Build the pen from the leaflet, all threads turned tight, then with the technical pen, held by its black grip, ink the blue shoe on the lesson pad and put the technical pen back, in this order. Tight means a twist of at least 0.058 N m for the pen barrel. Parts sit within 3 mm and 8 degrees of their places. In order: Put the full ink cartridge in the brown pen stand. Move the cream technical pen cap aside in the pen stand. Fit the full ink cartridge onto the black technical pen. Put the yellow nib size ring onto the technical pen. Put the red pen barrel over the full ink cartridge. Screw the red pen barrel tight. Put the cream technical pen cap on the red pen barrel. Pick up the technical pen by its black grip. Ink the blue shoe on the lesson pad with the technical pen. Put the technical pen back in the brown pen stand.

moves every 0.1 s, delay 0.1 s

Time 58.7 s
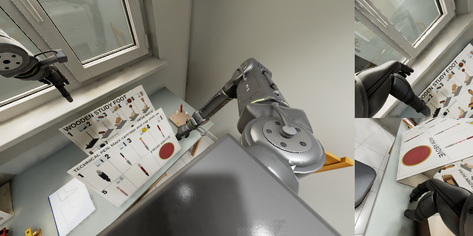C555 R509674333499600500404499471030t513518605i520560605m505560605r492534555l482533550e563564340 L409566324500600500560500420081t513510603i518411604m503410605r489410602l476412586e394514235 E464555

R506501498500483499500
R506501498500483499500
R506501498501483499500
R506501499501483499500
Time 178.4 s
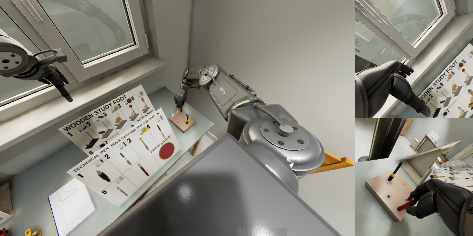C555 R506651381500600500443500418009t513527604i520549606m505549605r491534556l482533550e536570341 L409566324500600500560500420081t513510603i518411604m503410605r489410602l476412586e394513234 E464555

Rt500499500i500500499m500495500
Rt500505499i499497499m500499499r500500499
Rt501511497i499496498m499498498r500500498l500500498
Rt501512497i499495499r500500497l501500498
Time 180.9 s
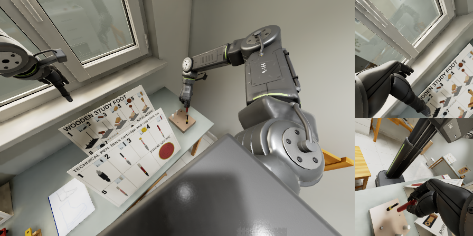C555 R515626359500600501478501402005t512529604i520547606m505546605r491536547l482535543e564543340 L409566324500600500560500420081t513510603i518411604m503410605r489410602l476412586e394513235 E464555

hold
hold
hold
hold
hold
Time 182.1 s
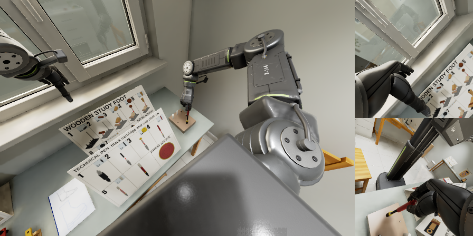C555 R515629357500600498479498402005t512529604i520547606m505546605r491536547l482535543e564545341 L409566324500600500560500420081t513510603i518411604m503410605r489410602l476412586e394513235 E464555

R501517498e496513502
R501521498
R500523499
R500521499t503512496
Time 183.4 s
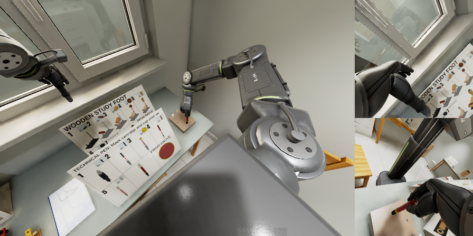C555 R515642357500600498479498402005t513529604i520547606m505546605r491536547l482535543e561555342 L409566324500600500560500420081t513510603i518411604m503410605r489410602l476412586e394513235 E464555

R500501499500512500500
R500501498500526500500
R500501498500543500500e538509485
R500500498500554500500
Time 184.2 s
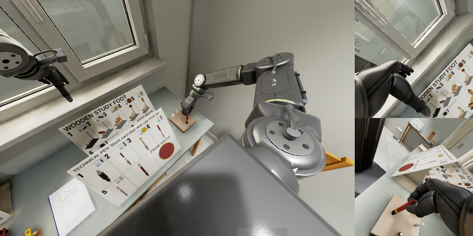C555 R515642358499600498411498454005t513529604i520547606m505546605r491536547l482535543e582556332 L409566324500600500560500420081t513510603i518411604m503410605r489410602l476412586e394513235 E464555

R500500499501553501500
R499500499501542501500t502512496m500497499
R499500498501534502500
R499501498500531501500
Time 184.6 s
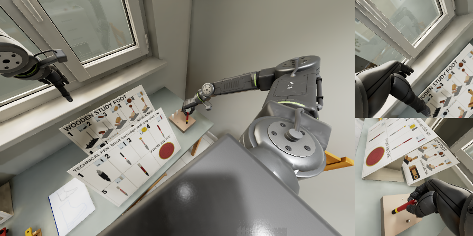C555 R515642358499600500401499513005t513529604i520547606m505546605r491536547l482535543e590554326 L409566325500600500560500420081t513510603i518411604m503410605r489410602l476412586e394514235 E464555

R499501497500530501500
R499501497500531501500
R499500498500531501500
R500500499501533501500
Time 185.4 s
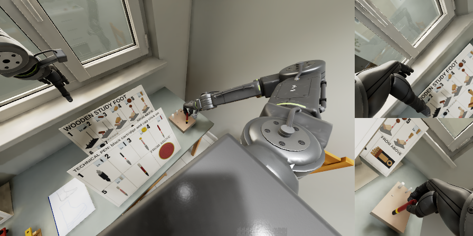C555 R515642358499600501446499584005t513529604i520547606m506546605r491536547l482535543e590557326 L409566325500600500560500420081t513510603i518411604m503410605r489410602l476412586e394514235 E464555

R499501500502554500500
R500501499501542499500
R500501498500533499500
R500501497500528499500e472500517
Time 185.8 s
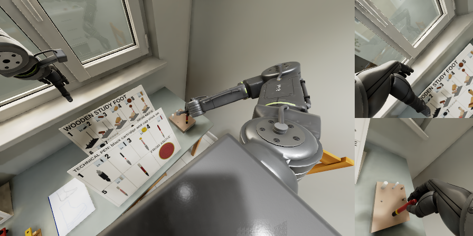C555 R515642358499600503503498600005t513529604i520547606m506546605r491536547l482535543e581562332 L409566324500600500560500420081t513510603i518411604m503410605r489410602l476412586e394513235 E464555

R498502496499529500500e454479527
R500502498499538499500e429455536
R502501501500548498500e419450533 Le500501501
R505499504501550497500e427461522 Le500501501
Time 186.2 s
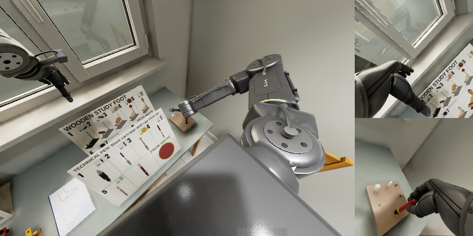C555 R514643357498600501540500592005t513529604i520547606m505546605r491536547l482535543e561552342 L409566325500600500560500420081t513510603i518411604m503410605r489410602l476412586e394514236 E464555

R504499503501545498500e446478511
R502499501501530498500m499495497e466490505
R502500499
R502500498500505499500
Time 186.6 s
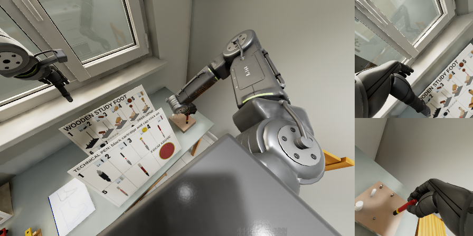C555 R516641358501600502578498563005t512529604i520547606m505546605r491536547l482535543e549545344 L409566324500600500560500420081t513510603i518411604m503410605r489410602l476412586e395513235 E464555

R501500499
hold
Rt503509497i499493497m500497498
Rt501504499i499497499m500499499
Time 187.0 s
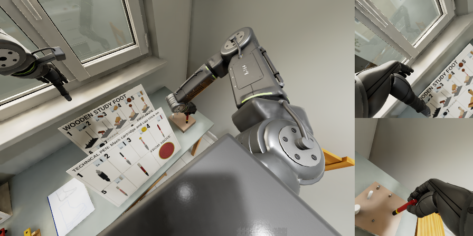C555 R515641358502600502579497561005t512529604i520547606m505546605r491536547l482535543e548545344 L409565324500600500560500420081t513510603i518411604m503410605r489410602l476412586e394513235 E464555

Rt500499500i500501500m500501500
Rt500499500m500501500
Rt500498500i500502500m500502500
Rt500498500i499502500m500502500
Rt500495500i500506500m500507500r500500501l500500501
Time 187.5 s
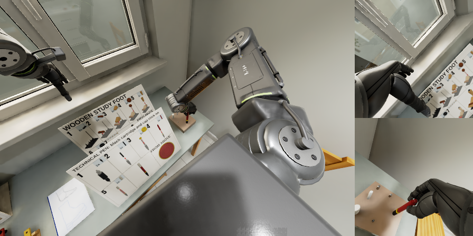C555 R515641358502600502579497561010t512527604i520550606m505548605r491536547l482535543e548545344 L409565324500600500560500420081t513510603i518411604m503410605r489410602l476412586e394513235 E464555

Rt500494500i500507499m500507500r500499503l500498502
Rt501497500m500506500l501497503
Rr500498505l500499503
Rr500500503l501500502
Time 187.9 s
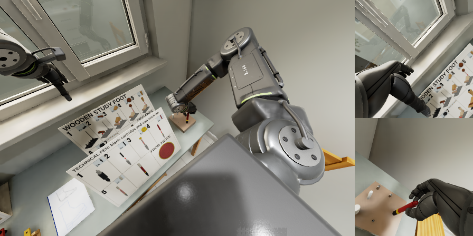C555 R516641358502600502579497561021t513522604i520556605m505556605r491535550l482533546e548545344 L409565324500600500560500420081t513510603i518411604m503410605r489410602l476412586e394513235 E464555

Rm501500500r500500503l501500502
R500499499500499500500r500500503l500500501
R500499499500489500500r500500502l500500501
R500499499500476500500r500500502l500500501
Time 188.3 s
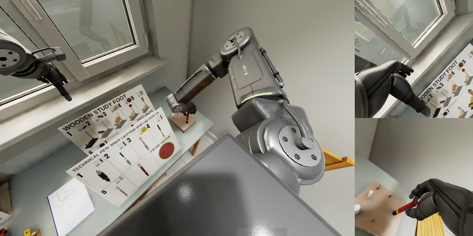C555 R515641358502600502577497563021t513522604i520557605m506556605r491534554l482533548e549545344 L409565324500600500560500420081t513510603i518411604m503410605r489410602l476412586e394513234 E464555

R500499499500459500500l501499502e527499496
R500499498499447500500l500500501e545505491
R500499498499440501500r500499501l500500501e561511484
R500500497500438501500e573519474 Le500503501
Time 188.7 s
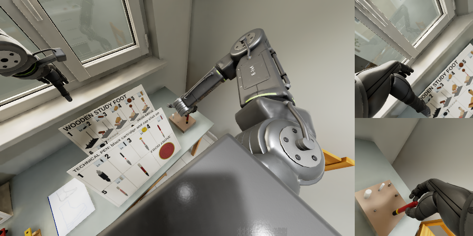C555 R515641358501600501532499595021t513522604i520557605m506556605r491534555l482533549e562546342 L409565324500600500560500420081t513510603i518411604m503410605r489410602l476412586e394513235 E464555

R500499498500437501500e576522465
R501499498501436501500e571523459
R501498499501436501500e560517459
R502498499500437501500e543512466
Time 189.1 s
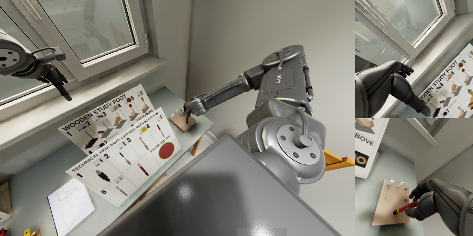C555 R514641357500600500458500591021t513522604i520557605m506556605r491534556l482533550e585553330 L409565324500600500560500420081t513510603i518411604m503410605r489410602l476412586e394513235 E464555

R502497500500446501500
R501497501501456502500
R499497501501464502500
R499498500500467502500e497496503
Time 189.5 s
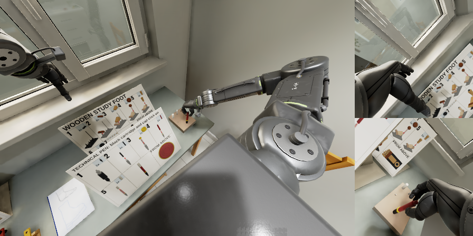C555 R515641357500600500415500553021t513522604i520557605m506556605r491533556l482533550e592553325 L409565324500600500560500420081t513510603i518411604m503410605r489410602l476412586e394513235 E464555

R500498500500469501500
R500499500501469501500e494502504
R499499500501469500500
R499499499500466500500
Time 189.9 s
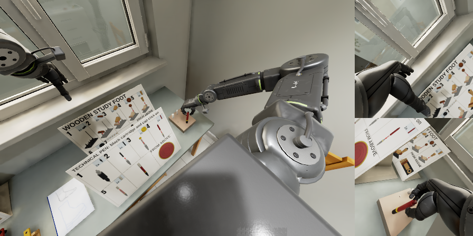C555 R515641358500600500402500518021t513522604i520557605m506556605r491533556l482533550e590553326 L409564324500600500560500420081t513510603i518411604m503410605r489410602l476412586e394513235 E464555

R499498498500457500500
R498498497500447500500
R498498498500440501500
R498498498499437501500
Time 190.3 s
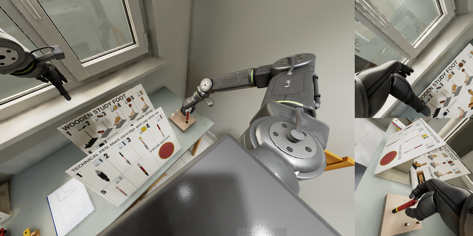C555 R515640358500600500408500462021t513522604i520557605m506556605r491533556l482533550e583555331 L409564324500600500560500420081t513510603i518411604m503410605r489410602l476412586e394513235 E464555

R500498498499437500500
R500499498500438499500e455506522
R500499498501445499500
R500499498501455499500e462500516
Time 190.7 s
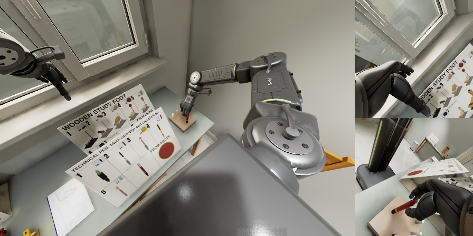C555 R515640357499600500456499410021t513522604i520557605m506556605r491533556l482533550e570557338 L409565324500600500560500420081t513510603i518411604m503410605r489410602l476412586e394513234 E464555

R501499499500472499500
R501499499500486499500
hold
R500499499501499499500
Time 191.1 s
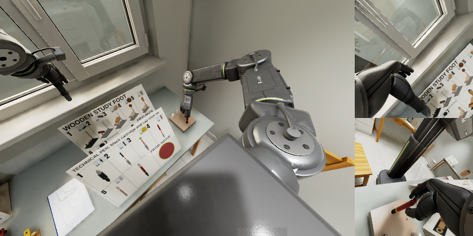C555 R515641357499600499480499402021t513522604i520557605m506556605r491533556l482533550e564557340 L409565324500600500560500420081t513510603i518411604m503410605r489410602l476412586e394513234 E464555

hold
R500499499
Rt500502500i500498500m500498500
Rt500504500i500496500m500496500
Rt500504500m500496500
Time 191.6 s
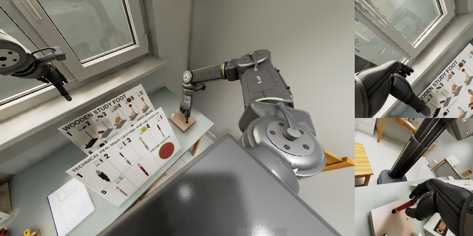C555 R515641357500600500480500402019t513523604i520556605m506555605r491533556l482533550e564557340 L409565324500600500560500420081t513510603i518411604m503410605r489410602l476412586e394513234 E464555

Rt500504500i500496500m500496500
Rt500503500i500496500m500495500
Rt500503500i500496500
R500499499500503500500t500504500i500496500m500495500
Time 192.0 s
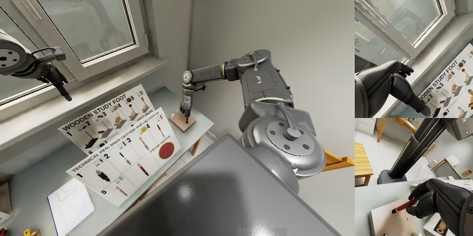C555 R515641357500600500480500402010t513528604i520551605m506549605r491533556l482533550e564557340 L409565324500600500560500420081t513510603i518411604m503410605r489410602l476412586e394513234 E464555

R500499499500513500500t500499500i500495500m500495500
R500500498500526500500t500502500i499499500m500499500
R500501498501542500500t500507498i499498499m499499499r500500499
R501501498501553500500t501513496i499498499m499498498r500500497l501500498
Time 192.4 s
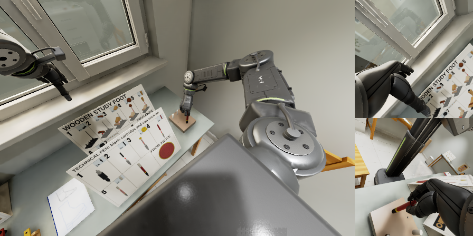C555 R515641357501600500462500407008t512527605i520548605m506547606r491533556l482533550e569557338 L409565324500600500560500420081t513510603i518411604m503410605r489410602l476412586e394513234 E464555

R501501499500560500500t502513495i499496498m499496497e540494480
R501500499500563501500t503512496i499494498m500494497
R500500499500564501500t503510497i498493498r500500498l501501498
R501500499501562501500r500500498
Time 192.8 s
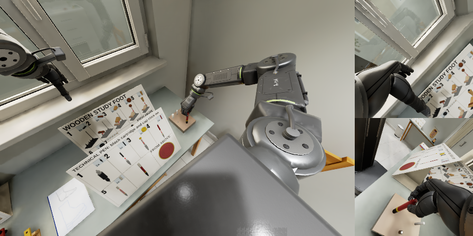C555 R515641358502600500411501454005t512531604i520549605m505547605r491533553l482533548e583555331 L409565324500600500560500420081t513510603i518411604m503410605r489410602l476412586e394513235 E464555

R500500498501555501500r500500498l500500498
R500500498501546501500t502511496r500500498l500500498
R499500498500540502500e513500488
R499500498500537501500m500496498r500500498l500501498
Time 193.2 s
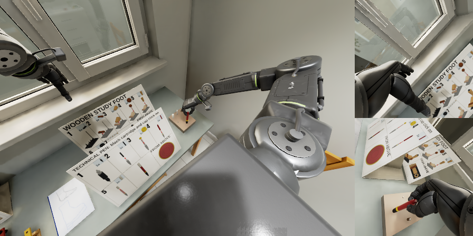C555 R516641358502600500401502516005t513530604i520549605m505546605r492533551l482533545e591554326 L409565324500600500560500420081t513510603i518411604m503410605r489410602l476412586e394513235 E464555

R500500497500537501500
R499500498501537501500
R500500499501540500500r500501499l500501499
R500500500501548500500
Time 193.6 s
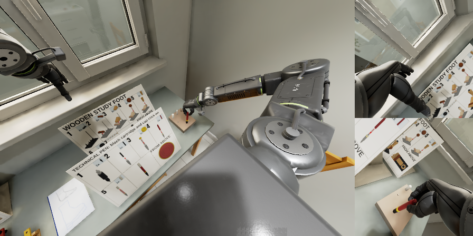C555 R515641357501600499417501556005t513530604i520549606m506546604r492533549l482534544e593555324 L409565324500600500560500420081t513510603i518411604m503410605r489410602l476412586e394513235 E464555

R500500500502556500500
R500500500502562500500
R499500499502560500500r500501499
R499500499502549500500
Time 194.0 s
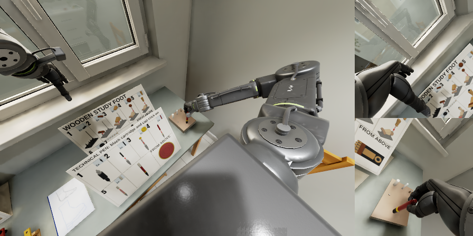C555 R516641358500600499469501595005t513530604i520549606m506546605r492534548l482535543e587559328 L409565324500600500560500420081t513510603i518411604m503410605r489410602l476412586e394513235 E464555

R500500499501537499500
R500500498501529499500e477507514
R500501497500526499500e471496518
R498502496500529499500e456475528
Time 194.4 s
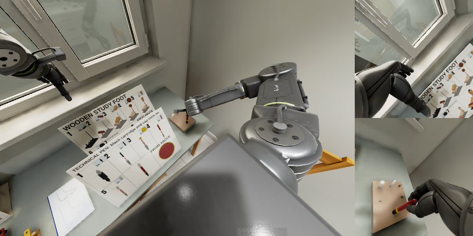C555 R516641358500600500514500599005t513530604i520549606m506546605r492535548l482535543e579562333 L409565324500600500560500420081t513510603i518411604m503410605r489410602l476412586e394513235 E464555

R500501498499538499500e435457534
R502500501500547498500e426453531 Le500501501
R504499504501548498500e434463521 Le500501501
R503499503501542498500e449479511
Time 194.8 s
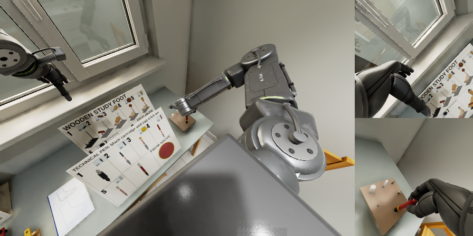C555 R515641357499600499556501583005t513530604i520549606m506546604r492535547l482535543e558548343 L409565325500600500560500420081t513510603i518411604m503410605r489410602l476412586e394513235 E464555

R502499500501528498500 Le500500501
hold
Rt501511497i499492497m499496499r500501499
hold
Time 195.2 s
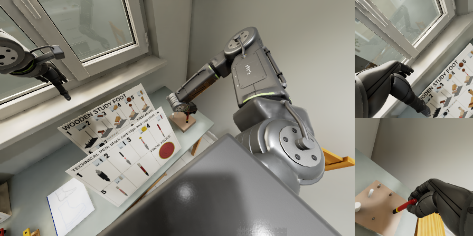C555 R516641357500600501579499561005t513530604i520549606m506546605r492535547l482535543e550545344 L409565324500600500560500420081t513510603i518411604m503410605r489410602l476412586e394513235 E464555

hold
Rt501508498i499494498m500497499
Rt500503499i499498499m500499499
Rt500499500i500501500m500501500
